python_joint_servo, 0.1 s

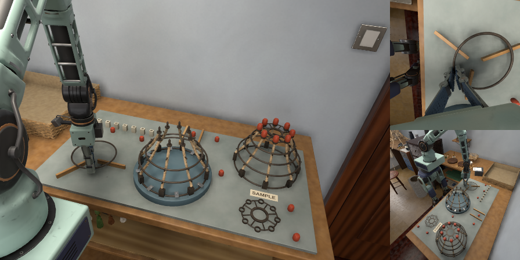R joints -15 51 2 116 -4 14 88, 425 122 38, -1 0 -100, 92 38 0, 5. Torso joints 424. Base. Camera -164 -320 686, 81 15 -57, 23 -97 8
arm.servo_j([-0.269, 0.884, 0.030, 2.024, -0.075, 0.238, 1.537])
arm.gripper.move(0.005)
torso.move(0.424)
base.move(0.000, 0.000, 0.000)

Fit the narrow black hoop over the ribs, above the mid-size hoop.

arm.servo_j([-0.269, 0.874, 0.030, 2.030, -0.074, 0.242, 1.536])
arm.gripper.move(0.000)
